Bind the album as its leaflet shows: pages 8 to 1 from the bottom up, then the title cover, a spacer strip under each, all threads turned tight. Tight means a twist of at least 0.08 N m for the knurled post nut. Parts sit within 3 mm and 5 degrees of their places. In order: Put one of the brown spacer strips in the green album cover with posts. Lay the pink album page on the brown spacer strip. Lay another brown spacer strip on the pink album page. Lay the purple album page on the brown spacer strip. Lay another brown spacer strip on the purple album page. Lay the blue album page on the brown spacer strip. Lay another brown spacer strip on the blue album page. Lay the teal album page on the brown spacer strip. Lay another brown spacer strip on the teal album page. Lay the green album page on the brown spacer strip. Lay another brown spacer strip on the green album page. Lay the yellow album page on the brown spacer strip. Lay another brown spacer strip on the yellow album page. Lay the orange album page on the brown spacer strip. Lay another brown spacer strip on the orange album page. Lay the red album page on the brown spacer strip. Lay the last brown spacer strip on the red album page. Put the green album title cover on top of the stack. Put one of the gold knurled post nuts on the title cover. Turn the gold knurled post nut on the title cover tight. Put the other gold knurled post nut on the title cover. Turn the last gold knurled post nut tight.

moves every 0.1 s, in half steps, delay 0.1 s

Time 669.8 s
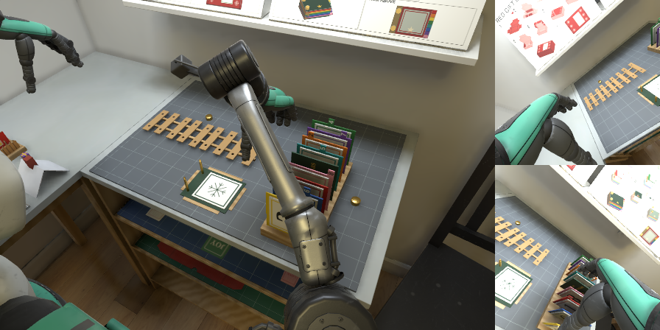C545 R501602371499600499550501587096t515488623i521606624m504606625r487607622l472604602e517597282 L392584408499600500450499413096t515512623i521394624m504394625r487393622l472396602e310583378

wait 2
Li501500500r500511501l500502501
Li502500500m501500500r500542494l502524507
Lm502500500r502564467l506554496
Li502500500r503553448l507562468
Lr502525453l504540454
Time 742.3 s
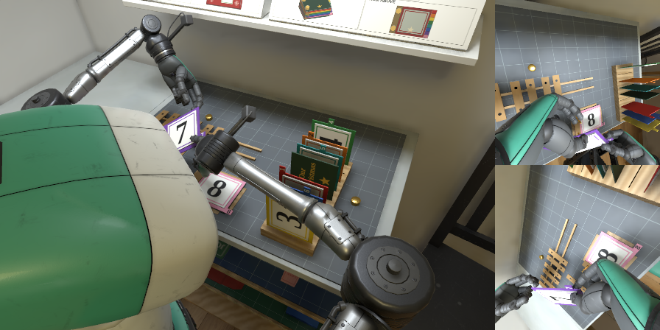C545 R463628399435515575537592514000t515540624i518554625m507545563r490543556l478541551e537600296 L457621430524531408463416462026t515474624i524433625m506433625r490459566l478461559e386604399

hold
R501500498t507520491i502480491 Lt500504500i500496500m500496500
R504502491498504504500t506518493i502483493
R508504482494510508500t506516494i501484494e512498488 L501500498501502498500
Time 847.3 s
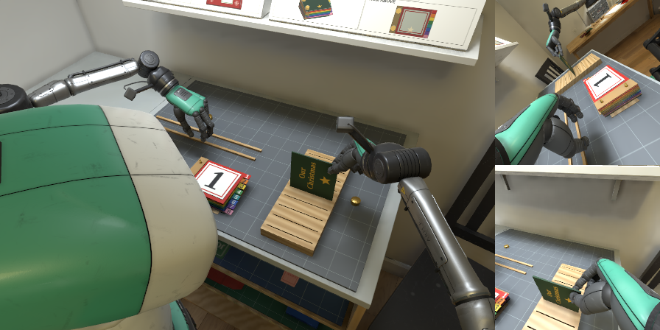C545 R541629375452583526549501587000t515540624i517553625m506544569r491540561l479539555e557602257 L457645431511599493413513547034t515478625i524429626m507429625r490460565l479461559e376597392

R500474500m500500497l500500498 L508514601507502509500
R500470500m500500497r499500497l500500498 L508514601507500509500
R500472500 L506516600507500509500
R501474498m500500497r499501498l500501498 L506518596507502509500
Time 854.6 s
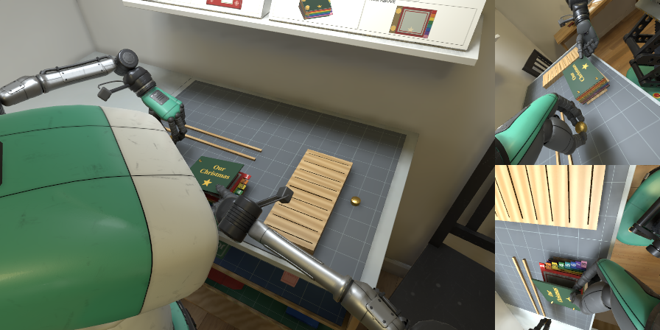C545 R476647375459513590507599489000t515540624i516553625m506545563r490543556l478542551e550617275 L439644424499600500413500548016t515469624i524438626m506438625r490460566l479461560e365585378

R499500502t501503499i501497499 L501492498
Rt500499500i500501500 L498492499i499502498
Rt500499500i500502500
Rt500498500i499502500 Lt500494499i499502499
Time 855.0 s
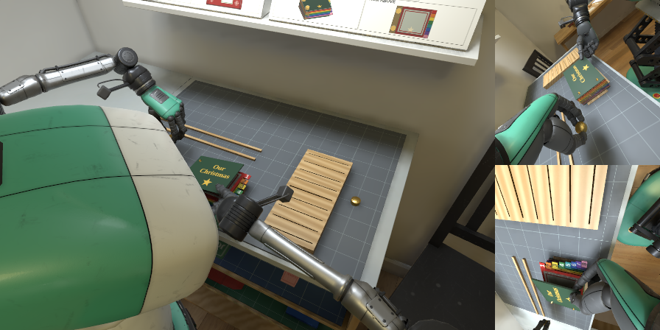C545 R476647375458514590507599489000t515539624i517554625m506545563r490543556l478542551e550617275 L439643424499600500413500548016t515469624i524438625m506438625r490460566l479461560e365584378

Rt500498500i499502500
R501500498t500495500i499507500m500500502r500499501l500499501 L503496499t500495499i500499500m500502499
R504498491t500495500i499507500m500500504r500498504l500500503 L510484496500498500500i500501500r500500497l500500498
R508496480m500500505r500499503l500499504e510492480 L521474491499492502500i500501500
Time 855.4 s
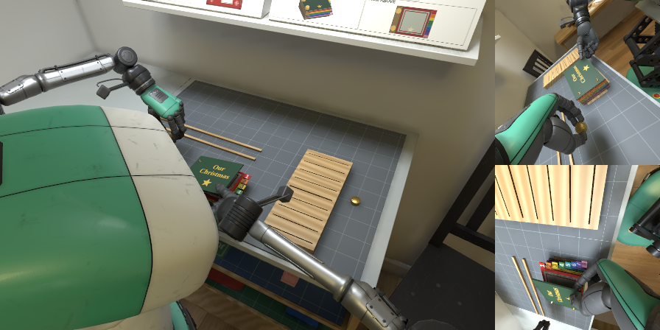C545 R476647375458513590507599489002t515535624i516558625m506545564r490542557l478542551e551617275 L439642424499600500412500548017t515469624i523437625m506437625r490460566l479461560e365584378

R517494464m500499507r500498507l501498506e517488464 L546478483498482504500l501500497
R525490450t500499500r500499505 L566490471498472506500t500496499i500501500r500500497
R548484438m500500503r500500504l500499502 L571492460500468504500l500499498
R572478432m500500502r500500502l500500502 L562488450502466501500r500499498
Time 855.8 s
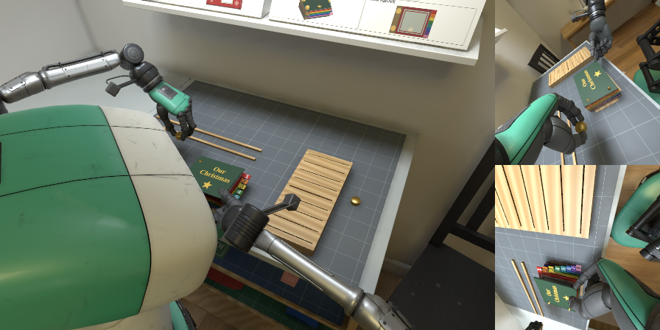C545 R481645366458513590507599489006t515532624i515563626m507544571r490540564l478540558e555615263 L449639420496600498406497535017t515469624i524436625m506437625r490460562l479461556e366583379

R587478432m500500502r500500502 L545488443504466495500l500499499
R592484435e509474374 L529500445503468493500
R596486441m500500502e500474376 L517520459502476494500r499500499l500500499
R599488444l501499501 L509538473500484496500
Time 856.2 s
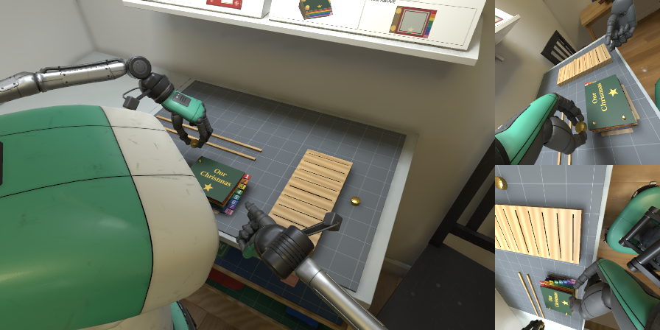C545 R497642354458513590507599489006t515532624i515563626m507544573r490540565l478540559e558611244 L458638410498600500401498514017t515469624i524436625m506437625r490459561l479460555e364578374

R600492447 L505534489
R600492448 L501516498500498500500
R600492448 L500506500
R600494447
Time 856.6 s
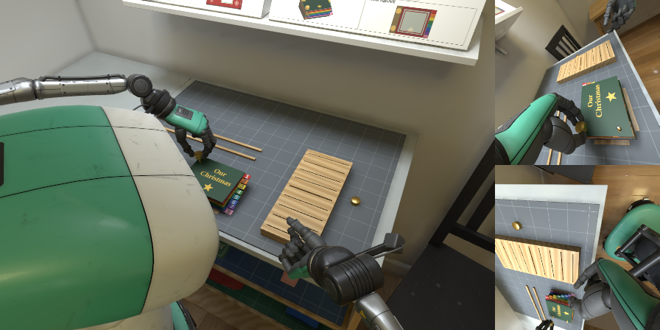C545 R518640342458513590507599489006t515532624i515563626m507544574r490540566l479539560e554609220 L459644406500600500400500506017t515469624i524436625m506437625r490459560l478460555e364577373

R602496447
R601494449
R601496449
R598496452
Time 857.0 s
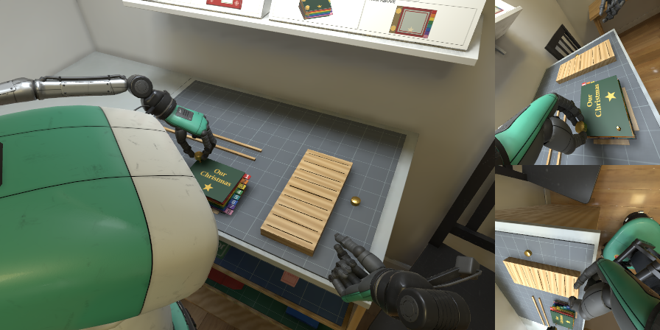C545 R542638329458513590507599489006t515532624i515563626m507544574r490540566l479539560e546608205 L459644406499600500400499506017t515469624i524436625m506437625r490459560l478460555e364577373

R584496459e488490482
R566496467
R542498478
R519500491
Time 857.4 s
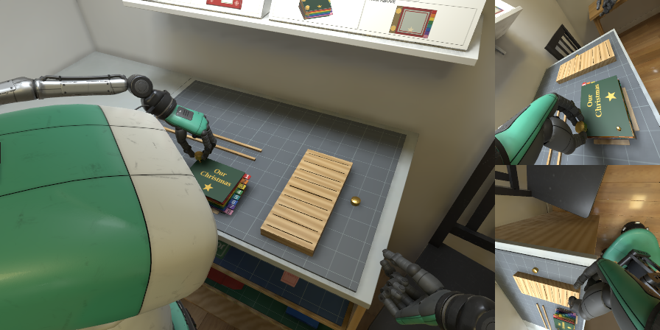C545 R559638321458513590507599489006t515532624i515563626m507544574r490540566l479539560e545606202 L459644406499600500400499507017t515469624i524436625m506437625r490459560l478460555e364576373

R507498499
hold
hold
hold
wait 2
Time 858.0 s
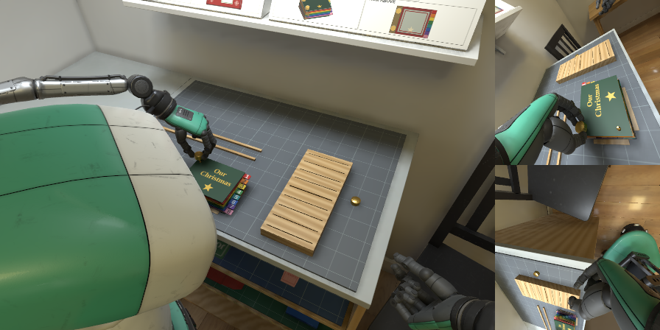C545 R560638321458513590507599489006t515532624i515563626m507544574r490540566l479539560e545607202 L459644406499600500400499507017t515469624i524436625m506437625r490459560l478460555e364576373

R498500499
hold
hold
R500500500
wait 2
R500496500 L500500500
R498488499e498498499 L500502500e501490503
R498480499501500498500e497494501 Le500484506
R498476499e496486500 Le499480508
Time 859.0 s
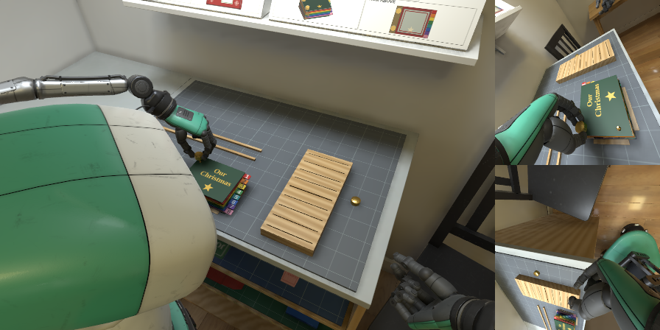C545 R560637321458513590507599489006t515532624i515563626m507544574r490540566l479539560e544606202 L459645406499600500400499507017t515469624i524436625m506437625r490459560l478460555e364576373

R498472499e495480502 Le499480513
R500468500e495476502 Le500476515
R500464500e495472502 L500502500e500474515
R500462500e494472504 Le502476516
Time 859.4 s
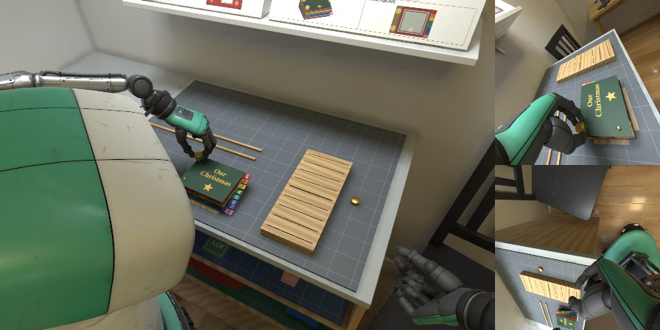C545 R560630320458513590508599489006t515532624i515563626m507544574r490540566l479539560e543603202 L459644406499600500400499507017t515469624i524436625m506437625r490459560l478460555e364571376

R500460500e494472504 Le500476515
R500458500e494470504 Le500476515
R500458500e494470504 Le502478516
R500460500e494470504 Le503478514
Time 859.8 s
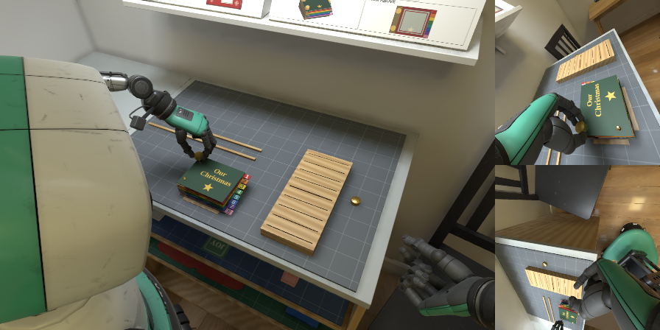C545 R560620320458513590508599489006t515532624i515563626m507544574r490540566l479539560e542595203 L459645406499600500400499507017t515469624i524436625m506437625r490459560l478460555e365565380

R500462500e494470504 Le502480512
R500462500e494472504 L501500498e502482512
R500466500e494472504 L500498500e502482512
R500472500e494474504 Le502482510
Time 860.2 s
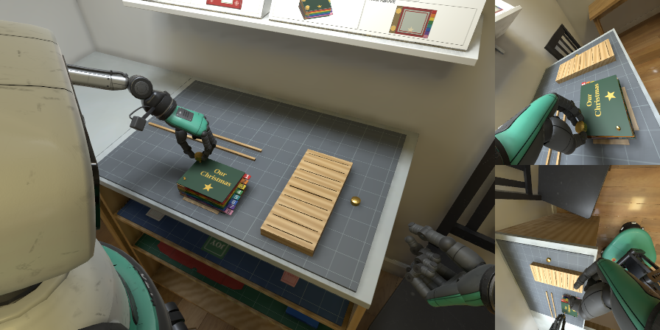C545 R560612321458513590508599489006t515532624i515563626m507544574r490540566l479539560e541588204 L459645406499600500400499507017t515469624i524436625m506437625r490459560l478460555e365561383

R500476500e494480504 Le501486507
R500480500e496488505 Le500490504
R502486501e497496503 L500496500
Re498502504
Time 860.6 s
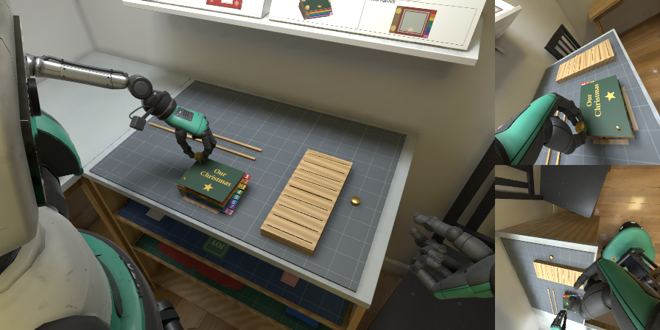C545 R560607321458513590508599489006t515532624i515563626m507544574r490540566l479539560e540586205 L459645406499600500400499507017t515469624i524436625m506437625r490459560l478460555e366559384

hold
hold
hold
L500498500501494498500
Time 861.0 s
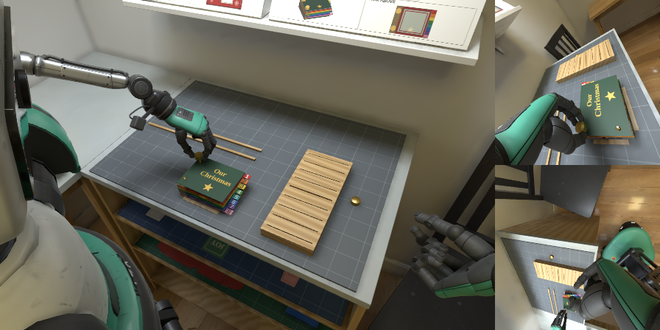C545 R560607321458513590508599489006t515532624i515563626m507544574r490540566l479539560e540586205 L459645406499600500400499507017t515469624i524436625m506437625r490459560l478460555e366559384

L500498500501486498500
L498500499500480500500
L500500500499476502500
L500500500500472500500
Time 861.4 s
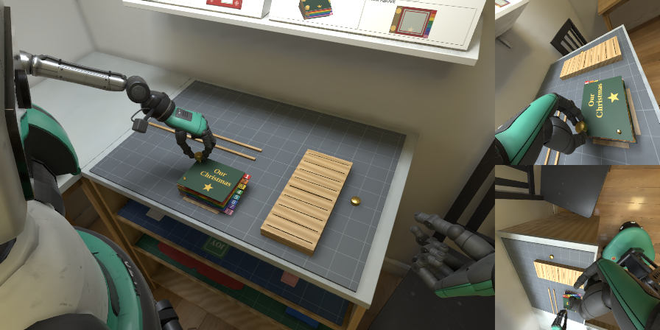C545 R560607321458513590508599489006t515532624i515563626m507544574r490540566l479539560e540586205 L459645406500600500400500496017t515469624i524436625m506437625r490459560l478460555e366557384

L500500500500474500500
L500500500500480500500
L500500500500488500500
L500500500
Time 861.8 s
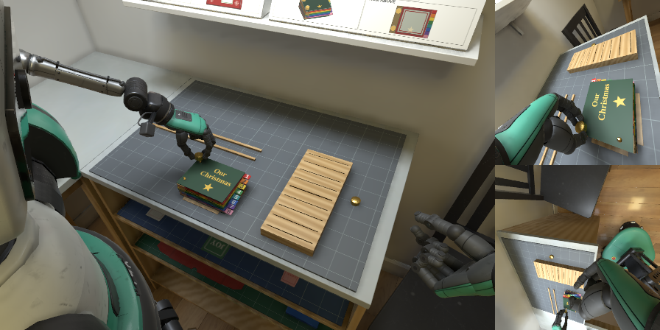C545 R560607321458513590508599489006t515532624i515563626m507544574r490540566l479539560e540586205 L459645406499600500402499478017t515469624i524436625m506437625r490459560l478460555e366554383

L500502500
L500506500
L500506500
L500506500
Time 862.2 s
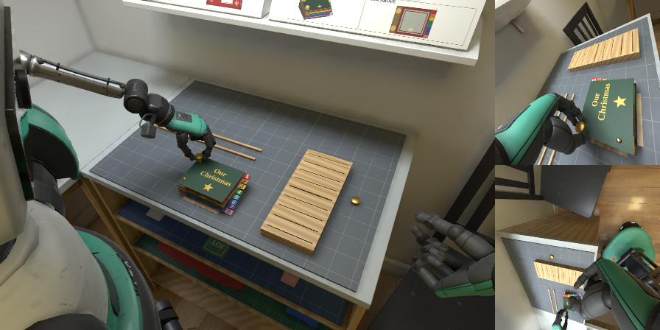C545 R560607321458513590508599489006t515532624i515563626m507544574r490540566l479539560e540586205 L459646406499600500402499478017t515469624i524436625m506437625r490459560l478460555e366555384

L500504500
L500504500
L498502499
hold
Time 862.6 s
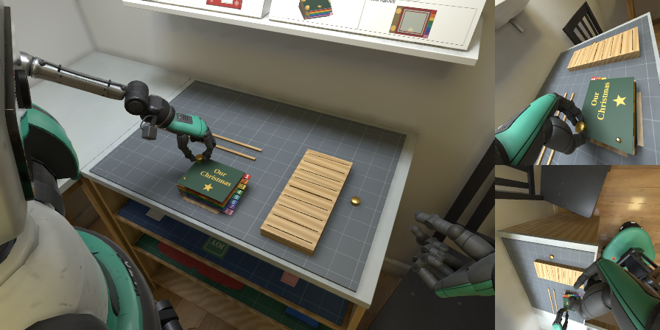C545 R560607321458513590508599489006t515532624i515563626m507544574r490540566l479539560e540586205 L459647407499600500402499478017t515469624i524436625m506437625r490459560l478460555e366555384

L501500498
hold
L500502500
hold
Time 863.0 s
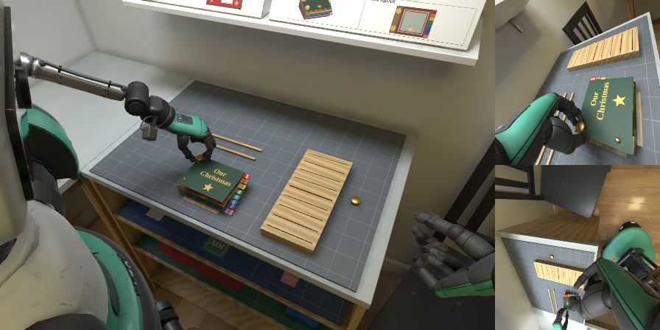C545 R560607321458513590508599489006t515532624i515563626m507544574r490540566l479539560e540586205 L459648406499600500402499478017t515469624i524436625m506437625r490459560l478460555e366556384

hold
hold
L498500499500518500500
L497500501500538500500
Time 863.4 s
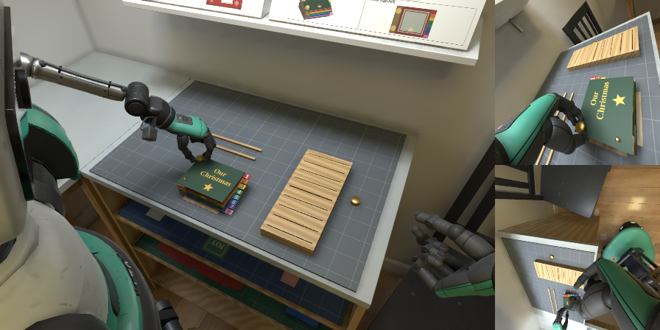C545 R560607321458513590508599489006t515532624i515563626m507544574r490540566l479539560e540586205 L459648406499600500402499479017t515469624i524436625m506437625r490459560l478460555e366556384

L499500502499556502500
L499500502500568500500
L500500500500576500500t500497499i499503499m500502500l501500500
L502500501500588500500t500496499r500499500
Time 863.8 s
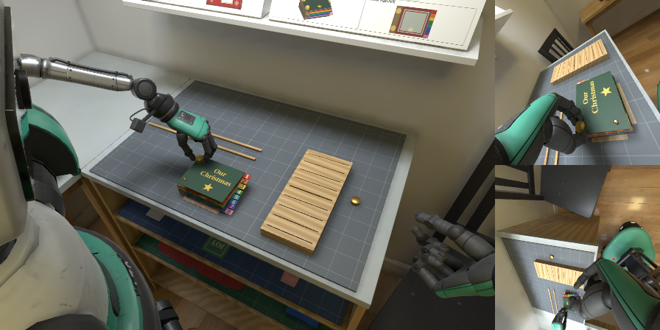C545 R560607321458513590508599489006t515532624i515563626m507544574r490540566l479539560e540586205 L459648407499600500404499529017t516468624i524436625m506437625r490459560l478460555e368564387

L502500501500602500500i499504499m500503500r500499499
L502500501500610500500t500494499m500504499l500500499
L500500500500614500500m500503499r500499498l500499498
L500500500500614500500t499494499e585568529
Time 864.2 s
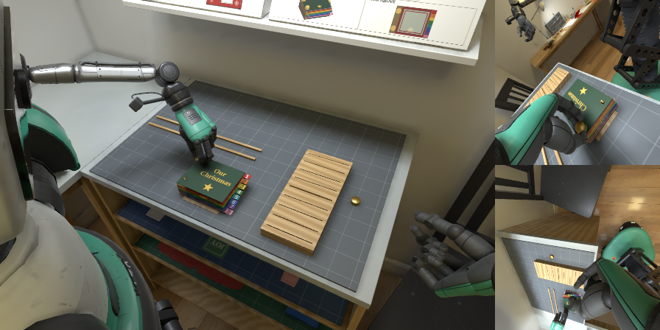C545 R560607321458513590508599489006t515532624i515563626m507544574r490540566l479539560e540586205 L460648407500600500443500582016t516469625i523437625m506438626r490458559l478460554e376575392

L502500501501614503500t499496499i500502500m500502500
L503500499501614503500t499497499i500501500m500501500r500500501l501501501e587536519
L501500498501612503500i500500499
L502500501502596501500t499498500i500500499
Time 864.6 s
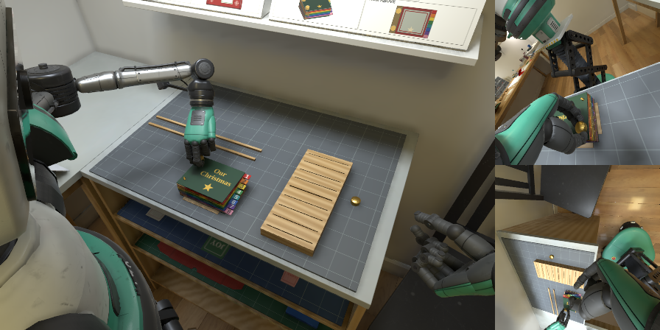C545 R560607321458513590508599489006t515532624i515563626m507544574r490540566l479539560e540586205 L460648407500600499532501595017t516469625i523437625m506438626r490458559l479459554e398588398

L502500501502574501500t500499500i499500500m500499500r500500499l500499499
L500500500504546502500t500501500i500499501l500499499e523498503
Lt500502500i500499501m500498500
L500500500502504501500t500502500i500498500m500497500
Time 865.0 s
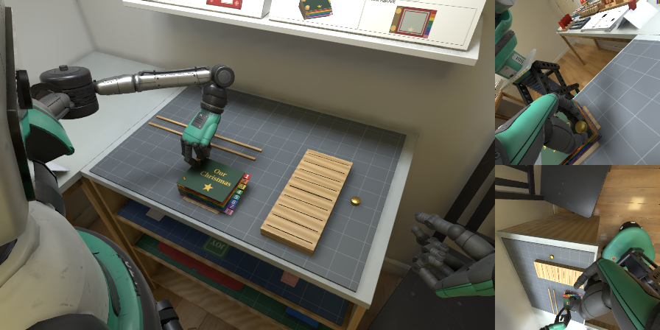C545 R560607321458513590508599489006t515532624i515563626m507544574r490540566l479539560e540586205 L460648407500600500564501577019t516470625i523435626m506437626r490458558l478459553e403589398

Lt500504500i500497500m500496500
Lt500504500m500496500r500501503l500501502
Lt499503500r500501505l500500503
Lm500499499r500500504l500502505
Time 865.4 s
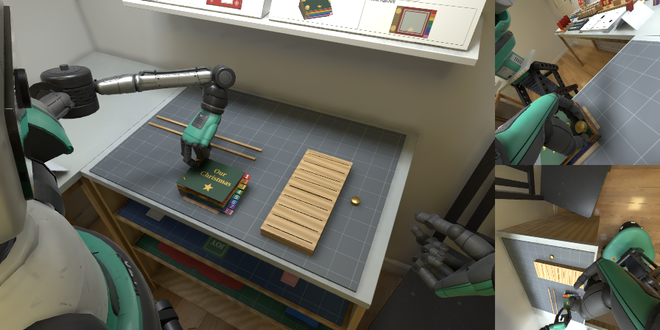C545 R560607321458513590508599489006t515532624i515563626m507544574r490540566l479539560e540586205 L460648407499600500564501576027t516474625i523432626m506432626r490459560l478459554e403589398

L500498500500498500500r500499503
L499500502500482500500r500500502l501501503
L497500501500460500500t500500499r500500502
L496500500500432500500l501500501
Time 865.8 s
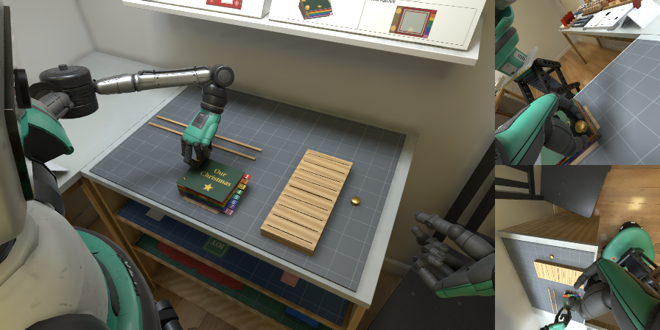C545 R560607321458513590508599489006t515532624i515563626m507544574r490540566l479539560e540586205 L460648407499600500557501582028t515475625i523432626m506432625r490459564l478461558e403589398

L497500501500406500500r500501501
L497498501500392500500r500501501
L497498501501386498500
L498498499501386498500
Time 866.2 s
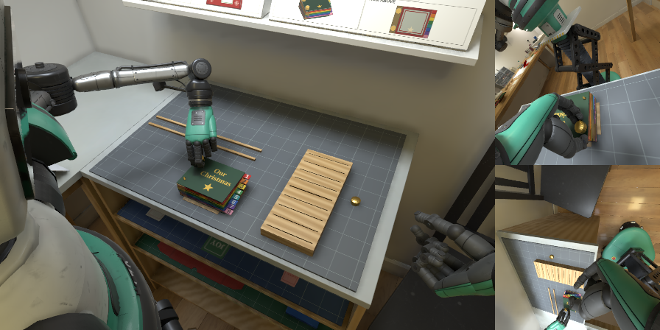C545 R560607321458513590508599489006t515532624i515563626m507544574r490540566l479539560e540586205 L460648407499600500492500600028t515475624i523432626m506432625r490460565l479461559e392586397

L498498499501386498500
L498498499501386498500
L498500499501386498500
L499500497499398497500e444434463
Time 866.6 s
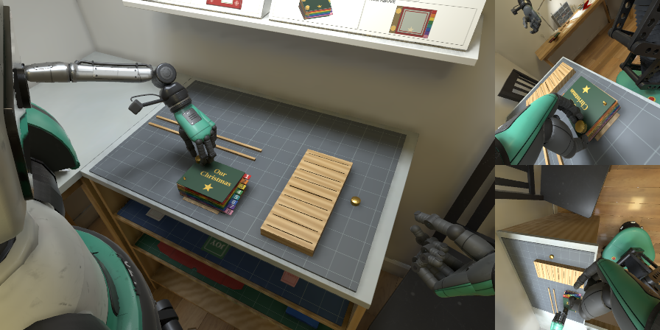C545 R560607321458513590508599489006t515532624i515563626m507544574r490540566l479539560e540586205 L459648407498600500415498553028t515475624i523432626m506432625r490460565l479461559e372569390

L499500497501412498500
L498500499501422498500i501503499e479446478
L498498499501434498500t500496500i501506499m500504500
L500498496501444498500
